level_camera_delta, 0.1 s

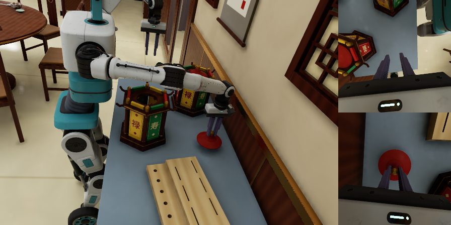R 327 743 924, 1 100 0, -98 1 -18, 23. L -28 507 1275, 0 100 0, -100 0 -9, 35. Base. Camera 834, 8 57 82, 99 -15 0

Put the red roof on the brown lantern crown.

R473446503500500500477 L499500500500500500500 B500500500
